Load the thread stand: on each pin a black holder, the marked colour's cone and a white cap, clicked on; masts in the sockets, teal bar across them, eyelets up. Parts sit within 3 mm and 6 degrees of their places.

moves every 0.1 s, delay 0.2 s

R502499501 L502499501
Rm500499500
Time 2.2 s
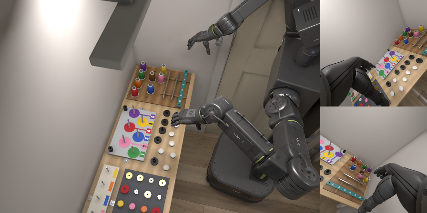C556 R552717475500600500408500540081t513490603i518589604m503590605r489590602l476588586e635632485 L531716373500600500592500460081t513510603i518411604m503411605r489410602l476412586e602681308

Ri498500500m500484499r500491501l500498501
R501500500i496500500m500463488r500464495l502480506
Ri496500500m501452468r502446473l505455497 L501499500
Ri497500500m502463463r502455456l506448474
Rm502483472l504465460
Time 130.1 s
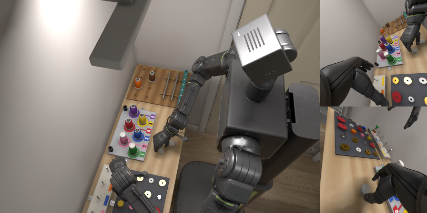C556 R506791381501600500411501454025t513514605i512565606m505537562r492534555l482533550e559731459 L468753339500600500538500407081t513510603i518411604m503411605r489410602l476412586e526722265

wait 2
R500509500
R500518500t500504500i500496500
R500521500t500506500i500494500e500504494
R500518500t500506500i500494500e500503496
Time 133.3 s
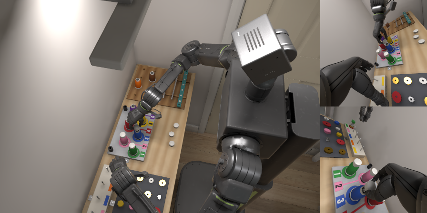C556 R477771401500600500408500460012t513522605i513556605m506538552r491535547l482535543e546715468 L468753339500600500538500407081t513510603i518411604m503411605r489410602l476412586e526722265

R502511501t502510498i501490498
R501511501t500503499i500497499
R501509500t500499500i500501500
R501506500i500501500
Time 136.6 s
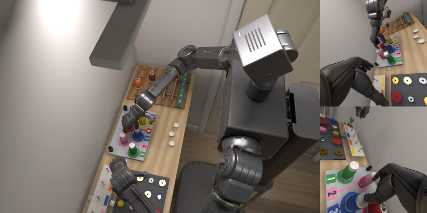C556 R470773398502600501409502460024t512514605i512565606m506536562r491534555l482533550e541716462 L468753339500600500538500407081t513510603i518411604m503411605r489410602l476412586e526722265

R560509493
R564520493t499497499
R564527493
R564530492
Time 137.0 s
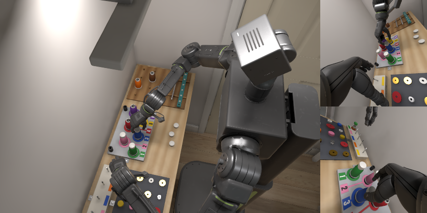C556 R483771397500600500408500460023t513515605i512565606m506536562r491534555l482533550e548717467 L468753339500600500538500407081t513510603i518411604m503411605r489410602l476412586e526722265

R564532492e538515503
R563532492e537514501
R554529494
R542525495
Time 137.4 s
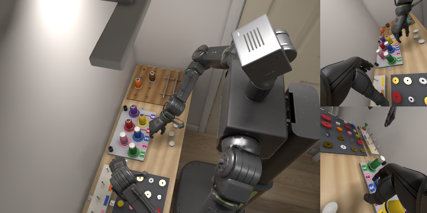C556 R504781394500600500408500460024t513514604i512565606m506536562r491534555l482533550e561723469 L468753339500600500538500407081t513510603i518411604m503411605r489410602l476412586e526722265

R526517497
R513509498
hold
R501501500
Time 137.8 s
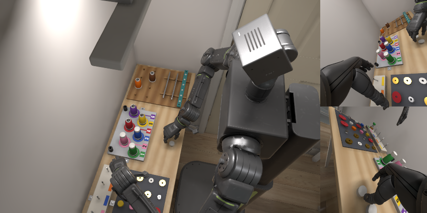C556 R520790392500600500408500460024t513514604i512565606m506536562r491534555l482533550e571727468 L469753339500600500538500407081t513510603i518411604m503411605r489410602l476412586e526722265

hold
hold
R500509501
R499518501t500503500i500496500
R500521500t500505500i500494500
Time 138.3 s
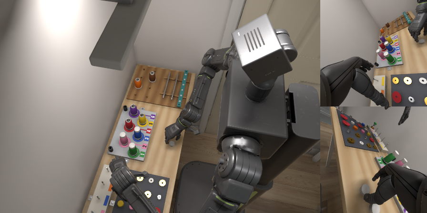C556 R520791392500600500408500460024t513514604i512565606m506536562r491534555l482533550e572727468 L468753339500600500538500407081t513510603i518411604m503411605r489410602l476412586e526722265

R500518500t500505500i500494500
R501511500t500505500i500494500
Rt499504500i500494500
Rt500504500i501494500
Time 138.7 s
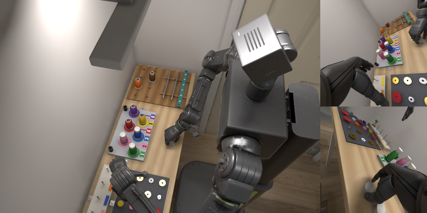C556 R520797392500600500408500460018t513517604i512560606m506536562r491534555l482533550e572729466 L468753339500600500538500407081t513510603i518411604m503411605r489410602l476412586e526722265

Rt500502500i500497500
Rt501504499i501494498
Rt501509498i501490497m500500498r500500498l500500498
R501495500t501512497i502487496m500500497
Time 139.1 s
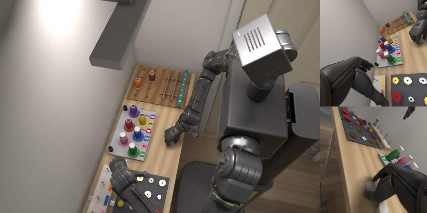C556 R520798392500600500408500460014t513520605i513556606m506536562r491534555l482533550e572729466 L468753339500600500538500407081t513510603i518411604m503411605r489410602l476412586e526722265

R501486500t501513497i502489497r500500497
R499471501t501513497i502488497m500500497l501500498e494490509
R496456502m500500497r500500498e490485513
R486449506500501500500r500500498l501500498
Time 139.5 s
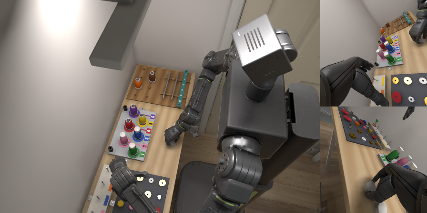C556 R520797392500600500408500460012t513520604i513554605m506536559r491534554l482533548e572729466 L468753339500600500538500407081t513510603i518411604m503411605r489410602l476412586e526722265

R472452512
R458462518500502500500m500500497r500500498l500500498
R449473522
R443482524500502500500r500500498l500500498
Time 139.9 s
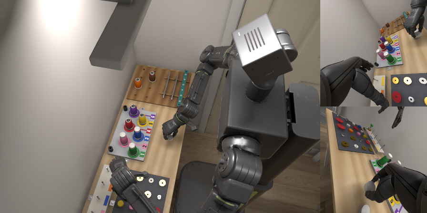C556 R516781394500600500408500461012t513521604i513554606m506536557r492534551l483533546e568723471 L468753339500600500538500407081t513510603i518411604m503411605r489410602l476412586e526722265

R441487525500502500500e471482503
R440489525500502500500m500501499r500501498l500501499e471482501
R440489525
R440489526500502501500
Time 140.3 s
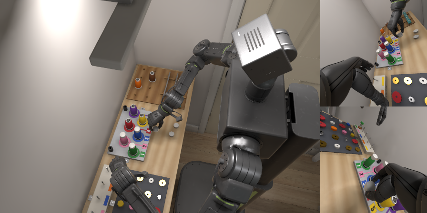C556 R497774402501600500407501462012t513521604i513554606m506536554r492534549l482533544e559717473 L468753339500600500538500407081t513510603i518411604m503411605r489410602l476412586e526722265

R441491526500502501500
R447494523500502501500
R459498518r500501499l500501499
R474500511
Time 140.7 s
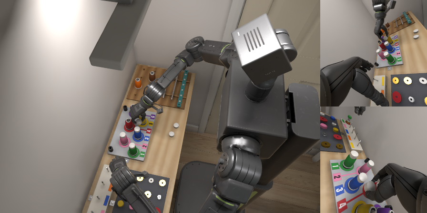C556 R476771410501600500407501464013t513521604i513554606m506537553r492534548l482534544e550712472 L468753339500600500538500407081t513510603i518411604m503411605r489410602l476412586e526722265

R487500506500501501500
R496500502
hold
hold
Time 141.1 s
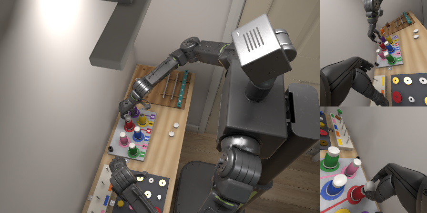C556 R465771415501600500406500465013t513521604i513554606m506537553r492535547l482535543e544711469 L468753339500600500538500407081t513510603i518411604m503411605r489410602l476412586e526722265

hold
hold
hold
R502500500
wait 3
R501503500
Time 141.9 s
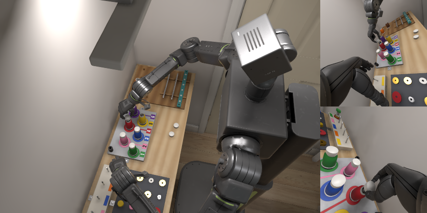C556 R465771415500600500406500466013t513521604i513554606m506537553r492535547l482535543e544711469 L468753339500600500538500407081t513510603i518411604m503411605r489410602l476412586e526722265

R502506501
R502509501
R501510501t501509498i501491497r500501500
R501510500t500503499i500497499r500501500
R501509500500500500500t500499500i500501500r500499500
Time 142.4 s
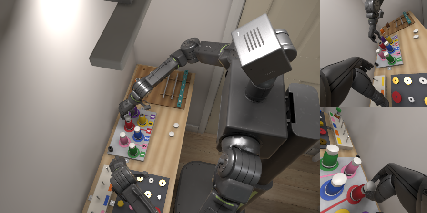C556 R465773416500600500406500466013t513521604i513554606m506537553r492535547l482535543e545712469 L468753339500600500538500407081t513510603i518411604m503411605r489410602l476412586e526722265

R501506500t500498500i500501500r500499500
Rt500498500i500502500
Rt500498500i500502500
Rt500495500i500507500m500500501r500500501l500499501
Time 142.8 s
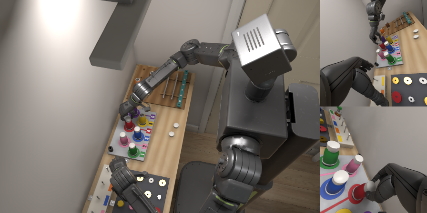C556 R465776416500600500406500466015t513519604i513556606m506537553r492535547l482535543e545713468 L468753339500600500538500407081t513510603i518411604m503411605r489410602l476412586e526722265

Rt500494500i500508500m500499505r500498502
Rt500496500m500499506r500499505l500498504
Rm500499506l500499503
R501497500m499500505r500500503
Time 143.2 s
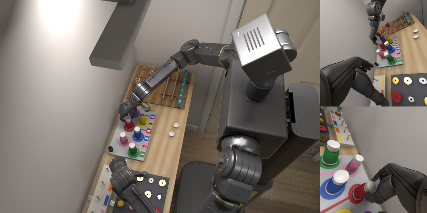C556 R465776416500600500406500466022t513515604i513562606m506537554r492535548l482534543e545713468 L468753339500600500538500407081t513510603i518411604m503411605r489410602l476412586e526722265

R501488500r500500502l501500504
R500481500r500500502
R494482497e491491500
R487488494r500500502
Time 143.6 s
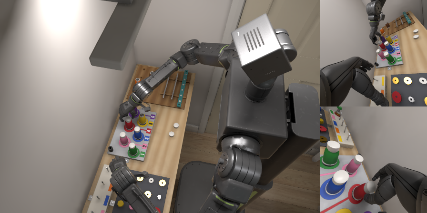C556 R465775415500600500406500466025t513513604i513565606m505536561r492534552l482533547e545713468 L468753339500600500538500407081t513510603i518411604m503411605r489410602l476412586e526722265

R484496493
R484501494
R490507495
R496511498
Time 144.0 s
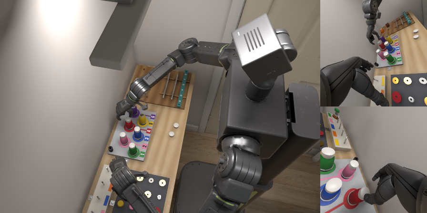C556 R461771414500600500406500466025t513513604i513565606m505536562r492534555l482533550e541710467 L468753339500600500538500407081t513510603i518411604m503411605r489410602l476412586e526722265

R500514499
R501514500
R502514501
Rt501501501
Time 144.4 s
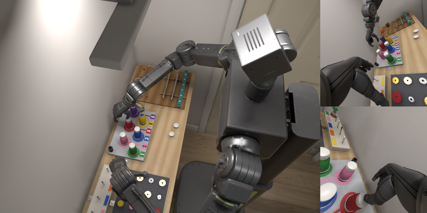C556 R458773413500600500406500466026t513512604i513565606m505536562r492534555l482533550e539711464 L469753339500600500538500407081t513510603i518411604m503411605r489410602l476412586e526722265

hold
hold
Rt501502502
hold
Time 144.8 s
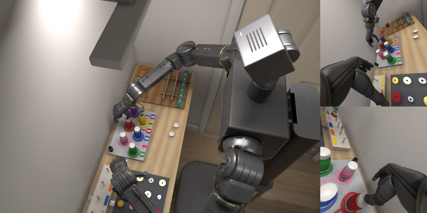C556 R458773413501600500406501466026t512512604i513565606m505536562r492534555l482533550e538712464 L469753339500600500538500407081t513510603i518411604m503411605r489410602l476412586e526722265

R502509502t502502501
R502503502t502502501
R504496502
R508487501
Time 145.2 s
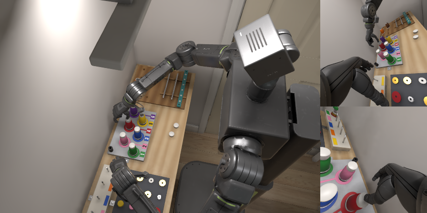C556 R458773413502600500406502466025t512513605i513565606m505536562r492534555l482533550e538711464 L469753339500600500538500407081t513510603i518411604m503411605r489410602l476412586e526722265

R524485498
R544489495t500500499
R560502493t499499499e533504521
R566513493500501500500
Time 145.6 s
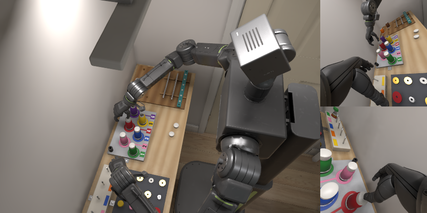C556 R460771413501600500406501466024t513515606i513565606m505536562r492534555l482533550e541711466 L468753339500600500538500407081t513510603i518411604m503411605r489410602l476412586e526722265

R567521493
R566525493
R566525493
R567525493
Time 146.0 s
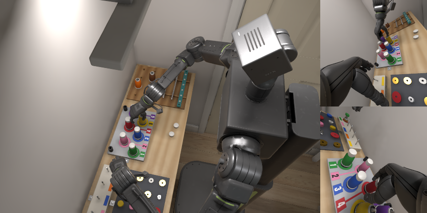C556 R481773410500600500406500467024t513514605i513565606m505536562r492534555l482533550e553713473 L469753339500600500538500407081t513510603i518411604m503411605r489410602l476412586e526722265

R567526492
R566527492500501500500e538509503
R557525493
R544522495
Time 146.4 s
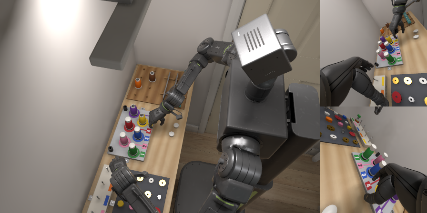C556 R504782408500600500406500467025t513514605i513565606m505536562r492534555l482533550e568718475 L468753339500600500538500407081t513510603i518411604m503411605r489410602l476412586e526722265

R528516497
hold
hold
R502501500
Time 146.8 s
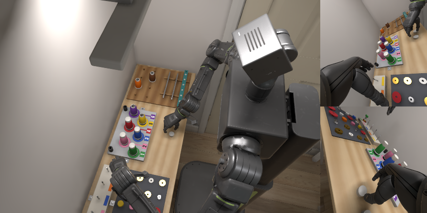C556 R520790406500600500405500468025t513514605i513565606m505536562r492534555l482533550e577720475 L469753339500600500538500407081t513510603i518411604m503411605r489410602l476412586e526722265

hold
hold
R499509499
R498517499t500503500i500496500
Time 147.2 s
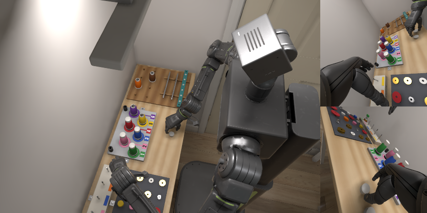C556 R521791406500600500405500468025t513514605i513565606m505536562r492534555l482533550e578720475 L468753339500600500538500407081t513510603i518411604m503411605r489410602l476412586e526722265

R498521499t500505500i500494500
R499518499t500505500
R501512500t500505500i500494500
R501505500t500504500i500494500
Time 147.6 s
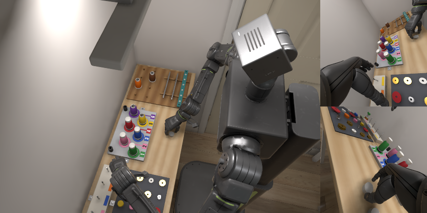C556 R520796405500600500405500468020t513517605i513562606m505536562r492534555l482533550e578722474 L468753339500600500538500407081t513510603i518411604m503411605r489410602l476412586e526722265

Rt500504500i500494500
Rt500501499i500497499
Rt500506499i500494498
Rt501510498i501490497m500500498r500500498l500500498
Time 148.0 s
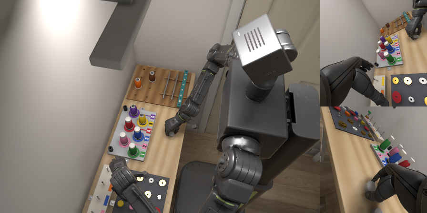C556 R520798405500600500405500468015t513520605i513557606m505536562r492534555l482533550e578724473 L468753339500600500538500407081t513510603i518411604m503411605r489410602l476412586e526722265

Rt501513497i502488497m500500497
R501499500r500500497
R499491500t501513497i502488497m500500497l501500498
R496482502r500500498
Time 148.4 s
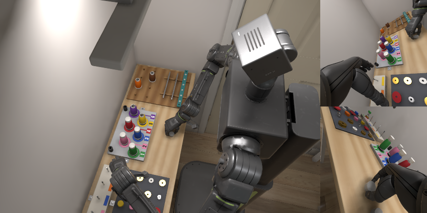C556 R520798405500600500405500468013t513521604i513556605m505536560r492534553l482533548e578724473 L468753339500600500538500407081t513510603i518411604m503411605r489410602l476412586e526722265

R485470507m500500497r500500498l500500498
R473462513500501500500r500500498l500500498
R462461518500502500500e477478513
R455464521t502512497m500500498r500500498l500500498
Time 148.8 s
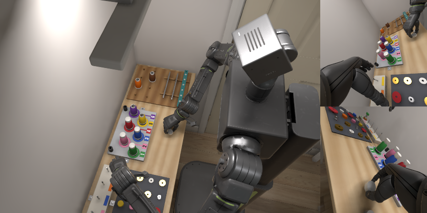C556 R517792407500600500405500468013t512521604i513556605m505537557r492533551l482533546e577722474 L468753339500600500538500407081t513510603i518411604m503411605r489410602l476412586e526722265

R450467523500502500500
R448469524500502500500
R448470524m500501498r499501499l500501499
R450473523500502500500
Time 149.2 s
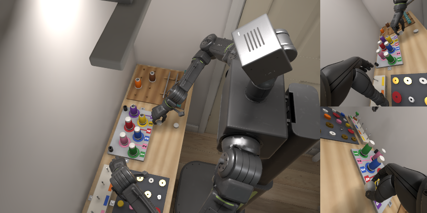C556 R502780414500600500405500470013t512521604i513556605m505537555r492533549l482533544e569714478 L468753339500600500538500407081t513510603i518411604m503411605r489410602l476412586e526722265

R458480519
R469488514500502501500
R483494508t502512497r500501499l500501499
R493498504
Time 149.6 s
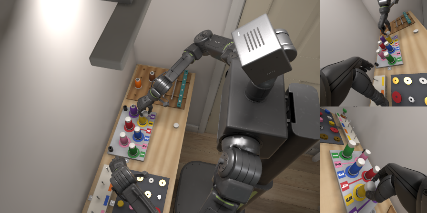C556 R485772422501600500404501472013t513521604i513556605m505538553r491534548l482534543e561709479 L468753339500600500538500407081t513510603i518411604m503411605r489410602l476412586e526722265

hold
hold
hold
R500503500
R500507500
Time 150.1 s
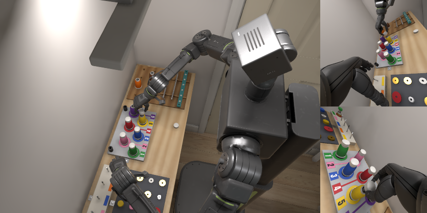C556 R482771423500600500404500473013t513521604i513556605m505538553r491535547l482535543e559709479 L468753339500600500538500407081t513510603i518411604m503411605r489410602l476412586e526722265

R501510500
R501511499t501509498i500491498r500501500
R501510499t500503499i500497499
R501509500t500499500i500501500r500499500
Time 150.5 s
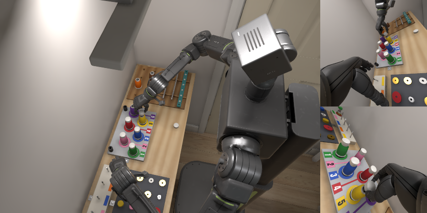C556 R482773423500600500404500473013t513521604i513556605m505538553r491535547l482535543e559709478 L468753339500600500538500407081t513510603i518411604m503411605r489410602l476412586e526722265

R501506500t500499500i501501500r500499500
Rt500498500i501502500
Rt500498500i500502500
Rt500494500i500506500m500500501r500500501l500500501
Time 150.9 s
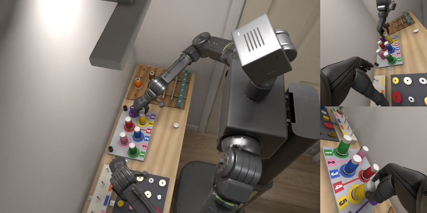C556 R482776423500600500404500473016t513519604i513557606m505537553r492535547l482535543e559711477 L468753339500600500538500407081t513510603i518411604m503411605r489410602l476412586e526722265

Ri499507500m500499505r500500503l500499501
Rt500496500m500500505r500499503l500498504
Rm500500505r500499506l501497504
R501494500m500500505l501499505
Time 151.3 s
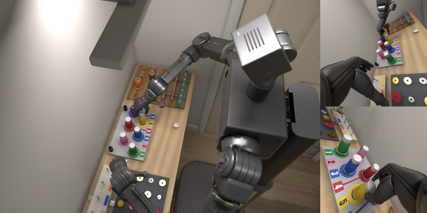C556 R482776423500600500404500473022t513515604i513562606m505537554r492535548l481535543e559711477 L468753339500600500538500407081t513510603i518411604m503411605r489410602l476412586e526722265

R501485500e497490505
R497481499r500500502l500500502e494489504
R490484497m500500501l500500502e489493499
R484491495m500500501r500500501l500500501
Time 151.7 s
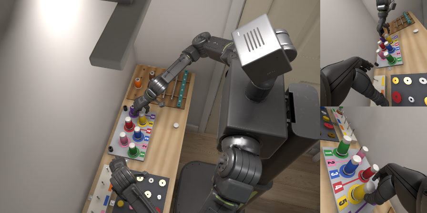C556 R482775423500600500404500473025t513513604i513565605m505537561r492534554l482533548e559710478 L468753339500600500538500407081t513510603i518411604m503411605r489410602l476412586e526722265

R482498494
R486504495
R492509497
R498512499
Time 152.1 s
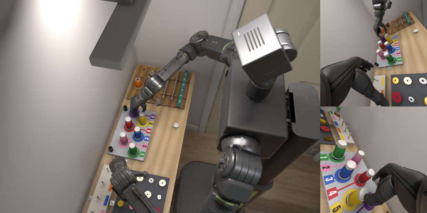C556 R477771422500600500404500473025t513513604i512565605m505537562r492534555l482533550e555709477 L468753339500600500538500407081t513510603i518411604m503411605r489410602l476412586e526722265

R501514500
R502515500
hold
Rt501502501
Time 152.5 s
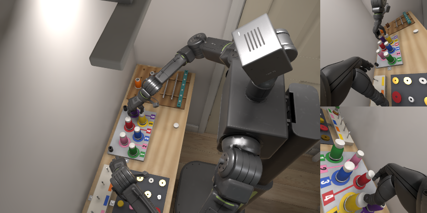C556 R475773421500600500404500473026t513513604i512565605m505537562r492534555l482533550e553710475 L469753339500600500538500407081t513510603i518411604m503411605r489410602l476412586e526722265

hold
R501513502499500501500
R502513502
Rt503504502
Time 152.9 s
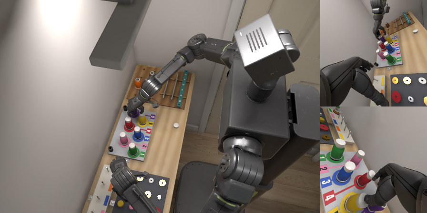C556 R475773421501600501404501473027t511512604i512565605m505537562r492534555l482533550e552710474 L469753339500600500538500407081t513510603i518411604m503411605r489410602l476412586e526722265

R502512502
R502507502
R502501502t504504501
R506492502
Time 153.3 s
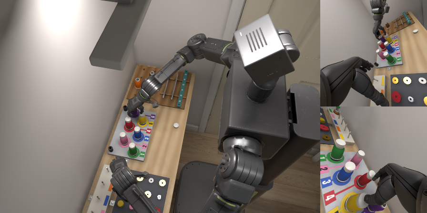C556 R475773421502600500404502472026t511512605i512565605m505537562r492534555l482533550e552710474 L469753339500600500538500407081t513510603i518411604m503411605r489410602l476412586e526722265

R514486501
R533489499500501502500
R553499498t499499499
R564513497t498498499
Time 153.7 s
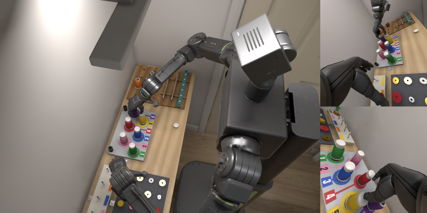C556 R476772421501600500404501473023t514516606i512565605m505537562r492534555l482533550e554709476 L468753339500600500538500407081t513510603i518411604m503411605r489410602l476412586e526722265

R567523497500501500500
R567529497e540503508
R566530497499502500500e539502506
R566531497
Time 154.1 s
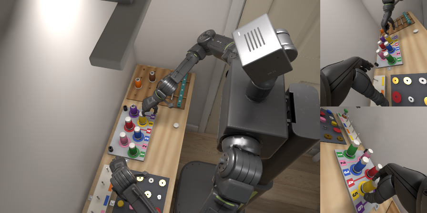C556 R495774420500600500404500474024t513514605i512565605m505537562r492534555l482533550e567710480 L469753339500600500538500407081t513510603i518411604m503411605r489410602l476412586e526722265

R564531497
R553528498500501499500
R539523498
R522515499
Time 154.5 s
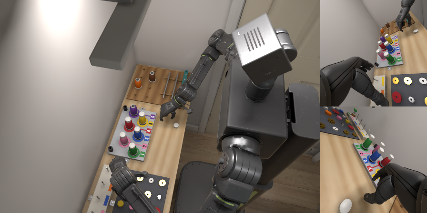C556 R517785419500600500403499476025t513514605i512565605m505537562r492534555l482533550e580711482 L468753339500600500538500407081t513510603i518411604m503411605r489410602l476412586e526722265

hold
hold
hold
hold
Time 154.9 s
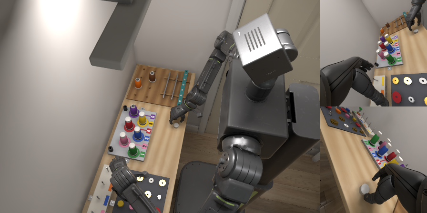C556 R527791419500600500403500476025t513514605i512565605m505537562r492534555l482533550e586712481 L468753339500600500538500407081t513510603i518411604m503411605r489410602l476412586e526722265

R500509499
R499518499t500503500i500497500
R499521499t500505500i500495500
R500518499t500505500i500495500
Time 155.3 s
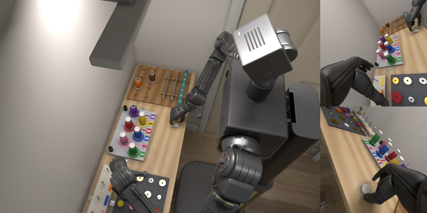C556 R527792419501600500403500476025t513514605i512565605m505537562r492534555l482533550e586712481 L468753339500600500538500407081t513510603i518411604m503411605r489410602l476412586e526722265

R501511499t500505500i500494500
Rt500505500i500494500
Ri500494500
Rt500505500i500494500
